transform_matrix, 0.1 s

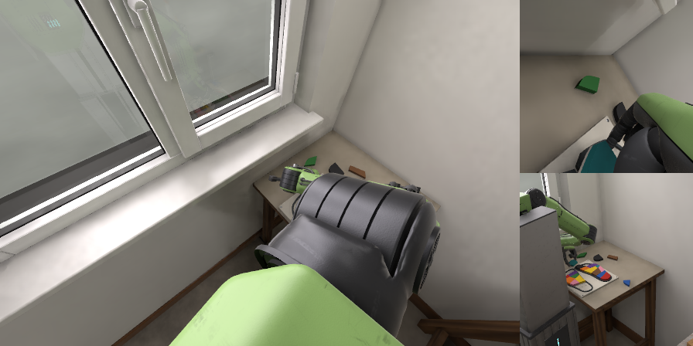R 230 -498 70, -26 -10 -96, 17 -98 6, 33, tips 15 14 124, 15 79 126, 6 43 70, -10 40 63. Base. Head -49 56. Camera 97 -54 790, 37 -43 -82, -75 -66 0
matrix: 0.951 0.166 -0.262 0.230 0.144 -0.984 -0.102 -0.498 -0.275 0.059 -0.960 0.070; gripper: 0.033; thumb: 0.015 0.014 0.124; index: 0.015 0.079 0.126; middle: 0.006 0.043 0.070; ring: -0.010 0.040 0.063
base: 0.000 0.000 0.000
head: -0.851 0.969

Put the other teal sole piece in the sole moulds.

matrix: 0.957 0.011 -0.291 0.229 0.008 -1.000 -0.009 -0.467 -0.292 0.007 -0.957 0.053; gripper: 0.018; thumb: 0.015 0.017 0.124; index: 0.015 0.078 0.125; middle: 0.006 0.043 0.071
